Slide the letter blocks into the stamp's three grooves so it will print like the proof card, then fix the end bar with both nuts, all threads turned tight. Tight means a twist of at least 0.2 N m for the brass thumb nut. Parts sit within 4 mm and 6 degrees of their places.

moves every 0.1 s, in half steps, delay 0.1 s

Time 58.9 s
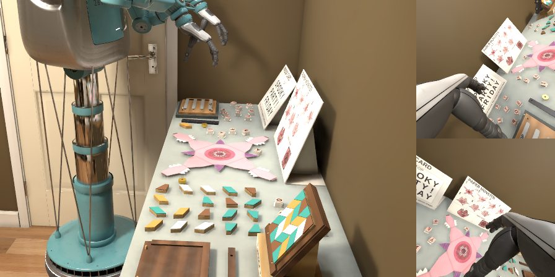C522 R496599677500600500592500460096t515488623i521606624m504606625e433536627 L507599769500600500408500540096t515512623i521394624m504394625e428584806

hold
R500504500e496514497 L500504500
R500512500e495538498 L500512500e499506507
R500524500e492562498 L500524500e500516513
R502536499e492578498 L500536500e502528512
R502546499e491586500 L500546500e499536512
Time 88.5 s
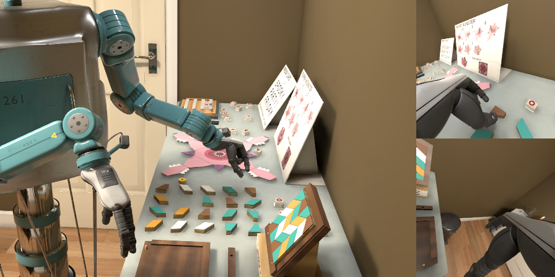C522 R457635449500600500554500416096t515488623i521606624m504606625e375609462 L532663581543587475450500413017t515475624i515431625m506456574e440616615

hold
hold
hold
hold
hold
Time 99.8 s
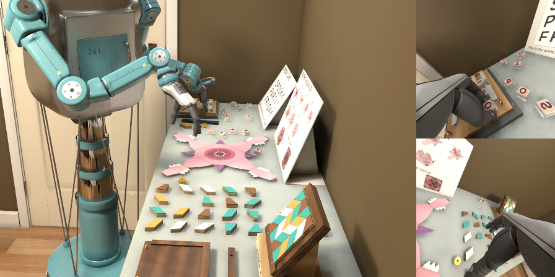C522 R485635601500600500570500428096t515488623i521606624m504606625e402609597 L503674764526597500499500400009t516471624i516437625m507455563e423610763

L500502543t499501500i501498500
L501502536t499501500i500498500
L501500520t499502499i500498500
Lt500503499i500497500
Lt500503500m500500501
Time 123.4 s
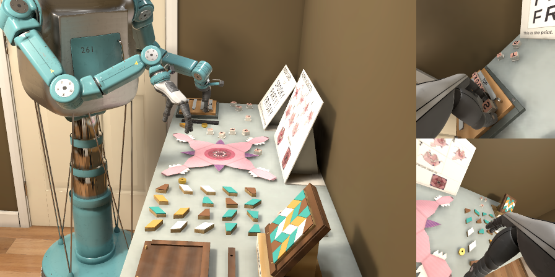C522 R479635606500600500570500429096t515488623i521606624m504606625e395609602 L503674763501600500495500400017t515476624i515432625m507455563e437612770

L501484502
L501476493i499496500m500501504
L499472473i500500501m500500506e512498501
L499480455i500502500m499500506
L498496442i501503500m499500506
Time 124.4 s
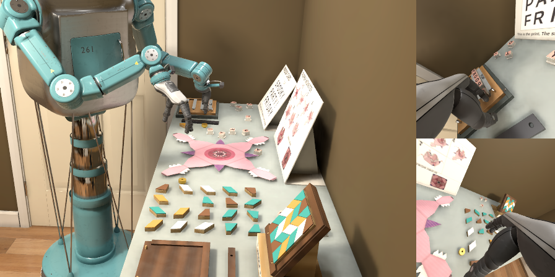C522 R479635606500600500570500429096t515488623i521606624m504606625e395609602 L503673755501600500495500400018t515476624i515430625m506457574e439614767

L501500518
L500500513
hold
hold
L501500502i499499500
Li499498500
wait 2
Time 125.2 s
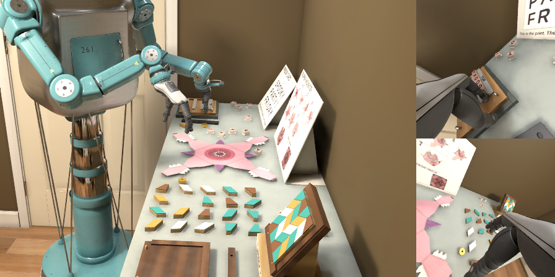C522 R479635606500600500570500429096t515488623i521606624m504606625e395609602 L503673758501600500495500400017t515476624i515431625m506456574e439613768

hold
Li500497501
hold
L500490500
L501478502t500502500i499495500
L510464515501504502500
L522458529501508502500i500499500e512474527
L540468549500514500500i500501500e515466533
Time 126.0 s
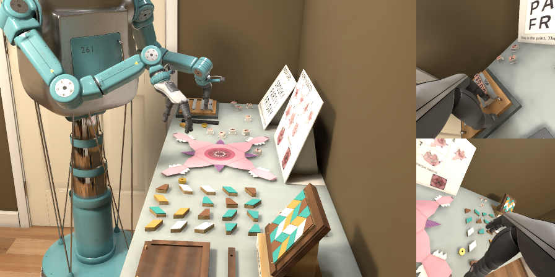C522 R479635606500600500570500429096t515488623i521606624m504606625e395609602 L505666761500600500493500400021t515478624i515427626m506456574e440610771

L554484566500520500500i500502500e517464532
L560496577500522500500e518464529
L562500578500524500500e519468524
L561500576500524500500e520468521
L561498579500522500500e524468519
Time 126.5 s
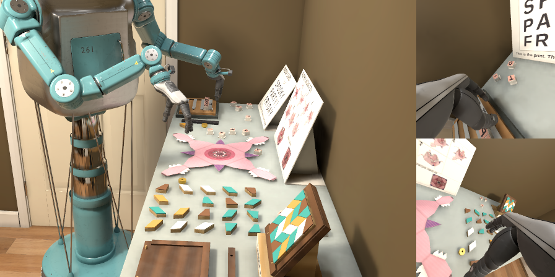C522 R479635606500600500570500429096t515488623i521606624m504606625e395609602 L520664780500600500473500404021t515478624i515428626m506456574e445601778

L561500579499522498500
L560502577501524497500
L555518568502522499500
L546536557502520499500
L530540538502516499500
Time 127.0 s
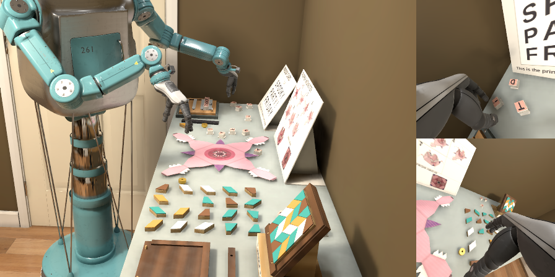C522 R479635606500600500570500429096t515488623i521606624m504606625e395609602 L535668798499600500455499411021t515478624i515428626m506456574e454597779

L513534520
L503522505499504498500
L501512502
hold
hold
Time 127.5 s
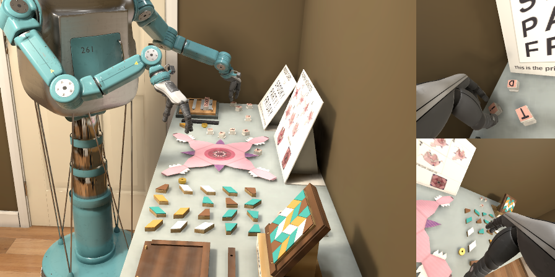C522 R479635606500600500570500429096t515488623i521606624m504606625e395609602 L537673801500600499451500413021t515478624i515428626m506456574e456598778

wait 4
L500502500
L500514504500498500500
L499526507503496501500t500497500i500504500
L499530507t500491500i500510500e513508491
L499526503500498500500t500498500i500503500
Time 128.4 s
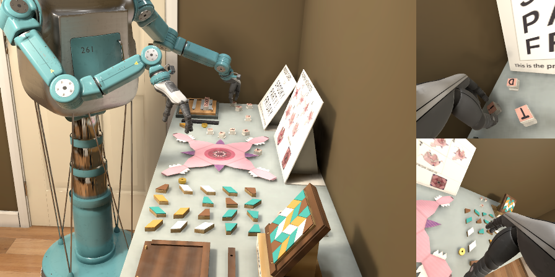C522 R479635606500600500570500429096t515488623i521606624m504606625e395609602 L537677802500600500452500412018t515476624i515430626m506456574e458600776

L500516500t501492498i501508498m500500499
Lt500497500i500505500m500500501
Lt500499500i499500500
Lt501497499i501505498m500500499
Lt501490497i502511496m500500497
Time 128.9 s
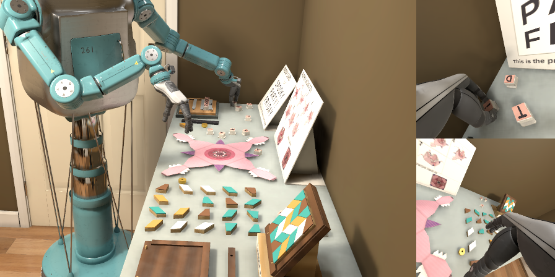C522 R479635606500600500570500429096t515488623i521606624m504606625e395609602 L537679802500600500453500412011t515472624i515435626m506456574e459601775

Lt501486496i502515495
Lt501486496i502513496m500500497
Lt501485496i502513496m500500497
L501498502m500500497
L501486502m500500497
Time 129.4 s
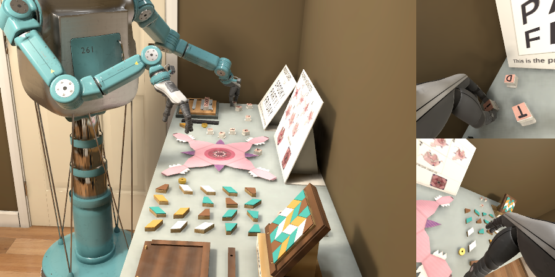C522 R479635606500600500570500429096t515488623i521606624m504606625e395610602 L537679802500600500453500412009t515471624i515437625m506456570e459601775

L500470500
L495446496500496500500m500500497
L487430489500492500500
L466438466500486500500m500500497
L441460441500482500500e450498513
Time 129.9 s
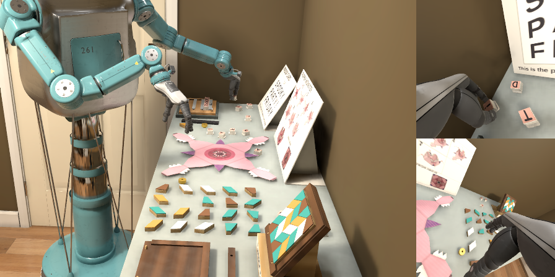C522 R479635606500600500570500429096t515488623i521606624m504606625e395609602 L535667801500600500456500410009t515471624i515437625m507456566e452596780

L425482429500478500500e448508505
L420494423499478503500m500499498e451518497
L419502421499478503500e456524490
L419502421499478503500e457526484
L419502421498478501500e460528481
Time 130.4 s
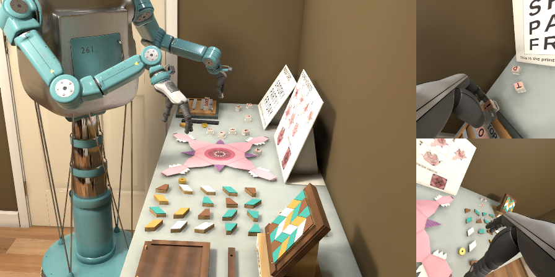C522 R479635606500600500570500429096t515488623i521606624m504606625e395609602 L515663782500600501474501403010t515471624i515437625m507455563e439601779

L418506419498478501500e465530478
L422514422499478503500e470534473
L430520429499478503500e474536469
L451528451500484500500
L474532473500492500500
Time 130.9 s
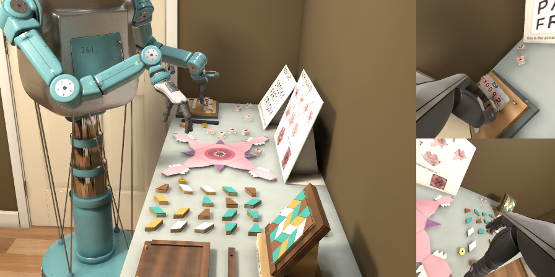C522 R479635606500600500570500429096t515488623i521606624m504606625e395609602 L495667762500600501494501400010t515471624i515437625m507455563e431609773

L490524490
L498510496499498503500
L499504498
hold
hold
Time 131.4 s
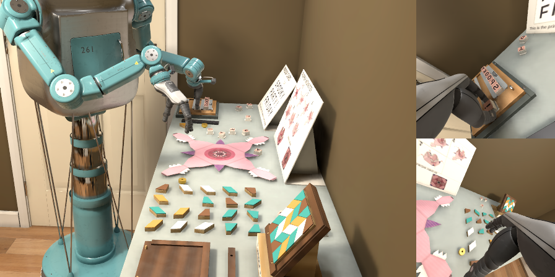C522 R479635606500600500570500429096t515488623i521606624m504606625e395609602 L493670760499600501496500400010t515471624i515437625m507455563e431610771

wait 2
L499504503
L499510507499500498500
L498514508
L498514505
L499514503500498500500
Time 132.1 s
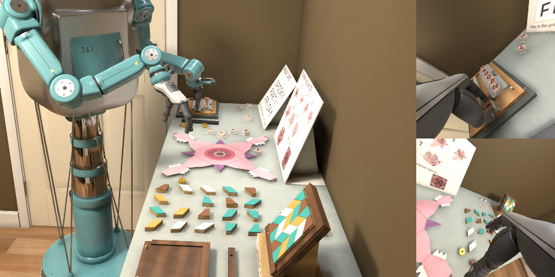C522 R479635606500600500570500429096t515488623i521606624m504606625e395609602 L493672761500600500496500400010t515471624i515437625m507455563e430610771

L501510506
L500506513
L501504522t501489497i502510497
L500504534t500496499i500503499
L500504543t500501500i500499500
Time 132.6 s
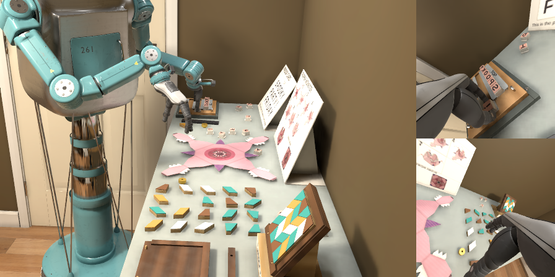C522 R479635606500600500570500429096t515488623i521606624m504606625e395609602 L494673765500600500497500400010t515471624i516437625m507455563e429609772

L499504541t500501500i500499500e495482516
L500502534t500502500i500498500
L501500520t500502500i500498500
Lt500502500i500498500
Li500498500m500501502
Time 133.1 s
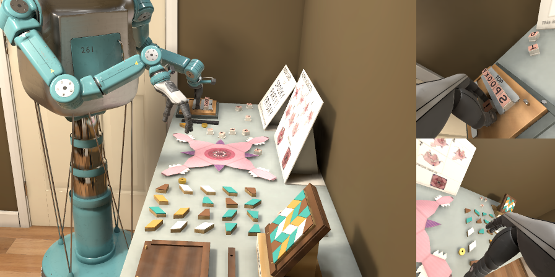C522 R479635606500600500570500429096t515488623i521606624m504606625e395609602 L494674773500600500497500400014t514474624i515434625m507455563e428606774

L500498500i500498500m500501506
Lt501501500i500498500m500502507
L500488500m500501507
L502476499t501503500i500497500m500500505
L517458493500502500500
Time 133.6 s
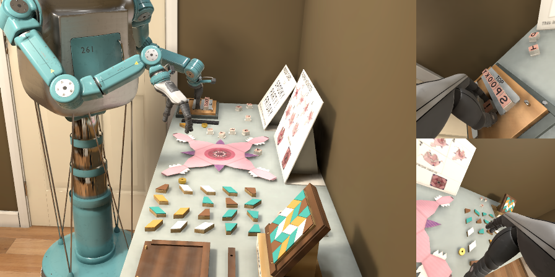C522 R479635606500600500570500429096t515488623i521606624m504606625e395609602 L494672773500600500497500400016t515475624i515431625m507457571e428606775

L538450486m500500502
L568464475500504500500m500500502e567506498
L589486463500506500500e591514487
L601496459500506500500e600518476
L601498459500504500500e599514469
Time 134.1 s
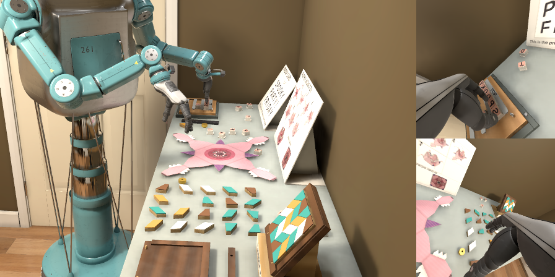C522 R479635606500600500570500429096t515488623i521606624m504606625e395609602 L509664767500600500494500400019t515478624i515429625m507457574e445608773

L601498459500504500500
L601500459500506500500
L601500459499506498500
L599502460499506498500
L590516465499506498500
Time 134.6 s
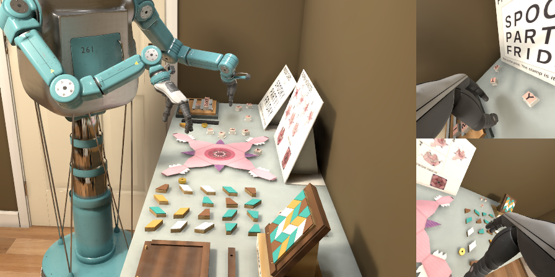C522 R479635606500600500570500429096t515488623i521606624m504606625e395609602 L536664756499600500489500401020t515478624i515429625m507457574e470609760

L577534470501506497500
L550540480
L524536489
L506526494499502498500
hold
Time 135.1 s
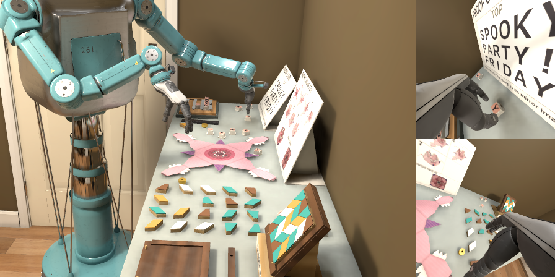C522 R479635606500600500570500429096t515488623i521606624m504606625e395609602 L550672750500600500486500401020t515478624i515429625m507457574e479610750

L500504500
hold
hold
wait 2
L500506504
L499514512500498500500
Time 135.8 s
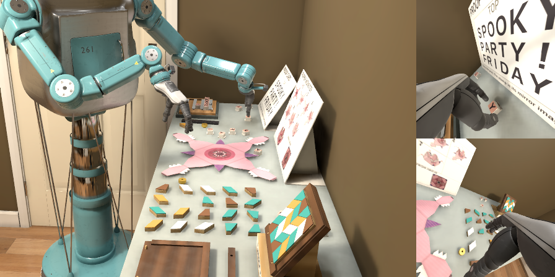C522 R479635606500600500570500429096t515488623i521606624m504606625e395609602 L550673750501600500486500401020t515478624i515429625m507457574e479610750

L499522512500496500500
L502526508t500498500i500501500
L502524504t500493500i500507500
L500518500t500490501i500510501
L499508498500500500500t500499500i500501500
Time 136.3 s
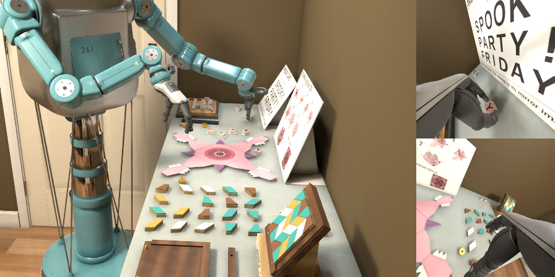C522 R479635606500600500570500429096t515488623i521606624m504606625e395609602 L551679752500600500488500401014t516474624i515433625m507457574e479611747

L498502501t500493498i501506498m500500498
Lt501488496i502512496m500500497
Lt501485496i502514496m500500497
Lm500500497
Lm500500497
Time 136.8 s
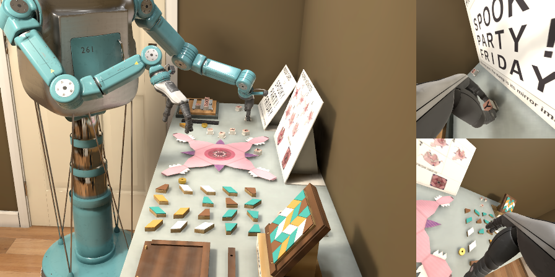C522 R479635606500600500570500429096t515488623i521606624m504606625e395609602 L550679752500600500488500401008t515470624i516436625m507457571e479612747

Lm500500497
Lm500500497
L500498500
L500486500m500500497
L500470500e502488517
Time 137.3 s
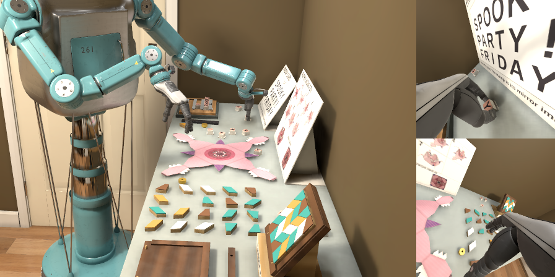C522 R479635606500600500570500429096t515488623i521606624m504606625e395609602 L550678752500600500488500401008t515470624i516436625m507457566e479611748

L496448500m500500497e500482530
L486434503500498500500
L455440506498496501500
L422458510m500499499
L401480515501496502500
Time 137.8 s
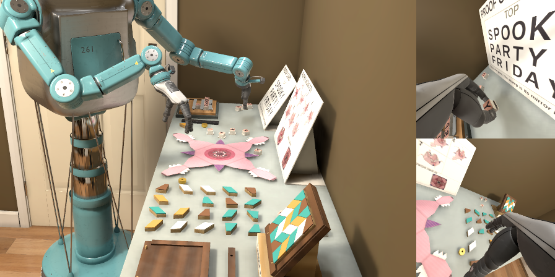C522 R479635606500600500570500429096t515488623i521606624m504606625e395609602 L542664753501600500489500401008t515470624i516436625m507456563e472609759

L393494517
L393502517501496502500
L393502517498496501500
L391502518498494501500e410496535
L392504515e411490532
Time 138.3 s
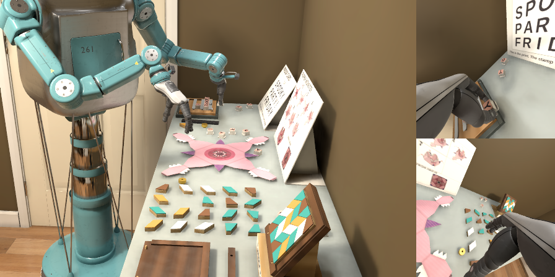C522 R479635606500600500570500429096t515488623i521606624m504606625e395609602 L513663758501600499493499400009t515470624i516436625m507456563e449610770

L397510515501496502500e413488524
L407518514
L437526509
L468530504501498502500
L488522502
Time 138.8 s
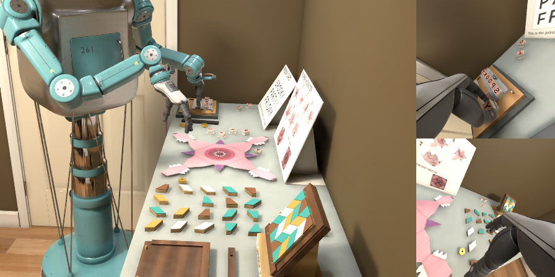C522 R479635606500600500570500429096t515488623i521606624m504606625e395609602 L494668761500600500495500400009t515470624i516436625m507456563e431608773

L496510502
hold
hold
hold
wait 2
L501506502500498500500
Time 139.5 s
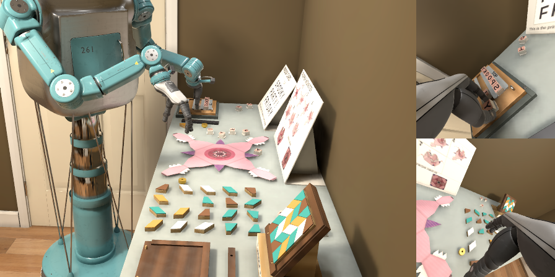C522 R479635606500600500570500429096t515488623i521606624m504606625e395609602 L493670761500600500495500400009t515470624i516436625m507456563e431608773

L501512502499496498500
L501516502
L503514501500498500500
L501512502
L499510507
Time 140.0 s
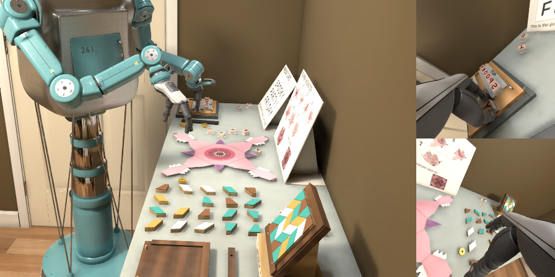C522 R479635606500600500570500429096t515488623i521606624m504606625e395609602 L494673761500600500498500400009t515470624i516436625m507456563e431610772

L499506514
L499504523t501490497i501510497
L500504534t500497499i500503499
L502504542t500501500i500499500e493480517
L502502542t500501500i500498500
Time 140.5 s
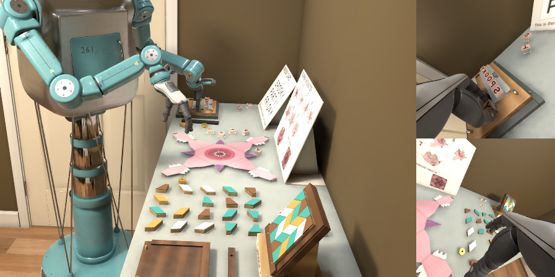C522 R479635606500600500570500429096t515488623i521606624m504606625e395609602 L494673768500600500498500400011t515471624i515436625m507456563e430607774

L501500536t500501500i500498500
L500500521t500502500i500498500
hold
Lm500500501
Lt500502500m500501504
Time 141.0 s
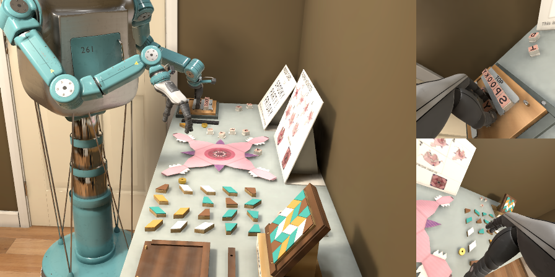C522 R479635606500600500570500429096t515488623i521606624m504606625e395609602 L494674773500600500498500400014t515473624i515433625m507456563e429605776

L500498500i500499500m500500506
L500488500i500498501m499500506
L503476501t500503501i500496501m499500506
L513464502499494498500m500500502
L529456507500486496500m500500502
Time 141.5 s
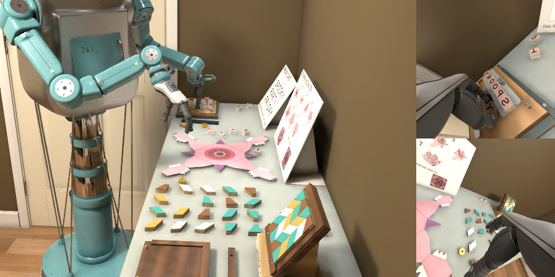C522 R479635606500600500570500429096t515488623i521606624m504606625e395609602 L495669773501600500499500400019t515477625i515429626m506456571e429604776

L550466512501478493500m500500502e543510495
L565484515501472490500e560518486
L572496516501468490500m500500502e567524477
L572498516501466490500e572524473
L574498515503468489500m500500501e573518472
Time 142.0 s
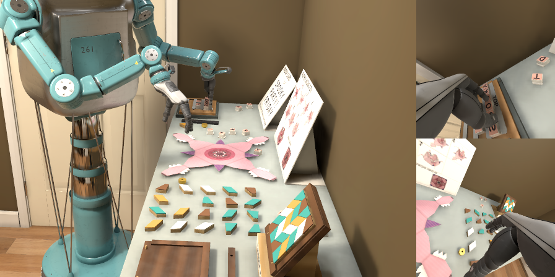C522 R479635606500600500570500429096t515488623i521606624m504606625e395609602 L511664777509600502525500403020t515477625i515429626m506457574e444609772

L575500517503468489500
L575500517506468490500
L574500515506468490500
L574502515506468490500
L571508514506468490500
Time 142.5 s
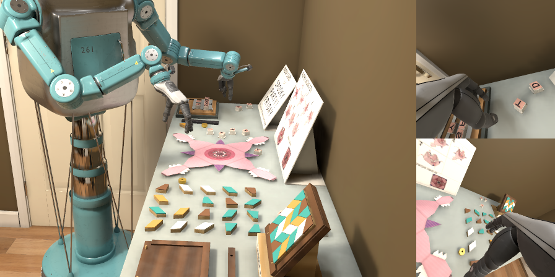C522 R479635606500600500570500429096t515488623i521606624m504606625e395609602 L531665781516598509552500415020t515477625i515429626m506457574e465610762

L563522512506468490500
L550536509507472492500
L531538506506480494500
L515530503504490495500
L505518502501496497500
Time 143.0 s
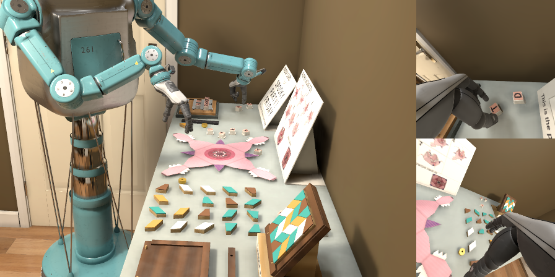C522 R479635606500600500570500429096t515488623i521606624m504606625e395609602 L543672784518597518569500428020t515477625i515429626m506457574e482608750

L500508500
hold
hold
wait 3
L498508505
L494516510500498500500
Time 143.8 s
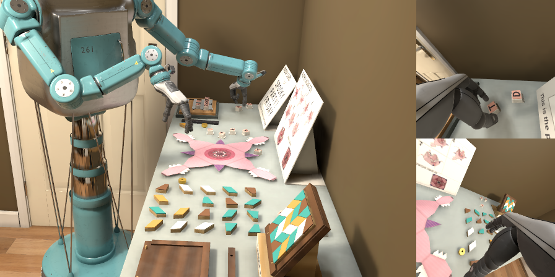C522 R479635606500600500570500429096t515488623i521606624m504606625e395609602 L543673784519597518570500428020t515477625i515429626m506457574e482608749

L494522510
L498526508502498499500t500496500i499504500
L498522505t500493500i500509500
L500516500i500506500
L500508500t500494500i500507500
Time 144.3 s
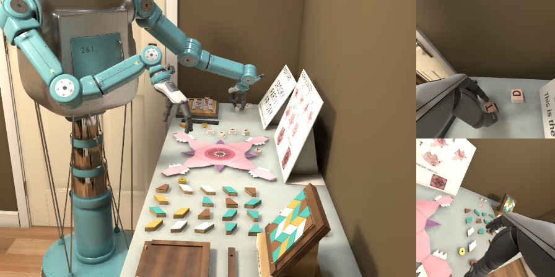C522 R479635606500600500570500429096t515488623i521606624m504606625e395609602 L542679786519596519571500429012t515473625i515434626m506457574e484607747

Lt500499499i500503499
Lt501493498i501509498m500500499
L500502500t501487496i502514496m500500497
Lt502483495i503516495
Lm500500497
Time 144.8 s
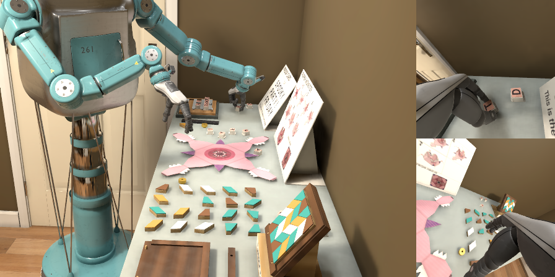C522 R479635606500600500570500429096t515488623i521606624m504606625e395609602 L542679786519596519571500429009t515471624i515437626m506457572e485607746

Lt501483495i502516494m500500497
Lm500500497
L500498500m500500497
L500486500
L500472500500502500500i503516495m500500497
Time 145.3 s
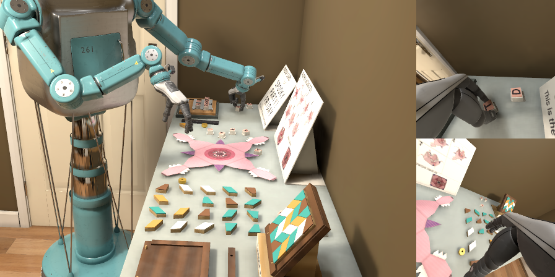C522 R479635606500600500570500429096t515488623i521606624m504606625e395609602 L542679786519596519571500429009t515471624i515437625m506456568e484607747

L498458501500514500500
L496450502498530501500m500500497e446504561
L490452499500554500500
L483458493500576500500
L471470488500586500500m500499499
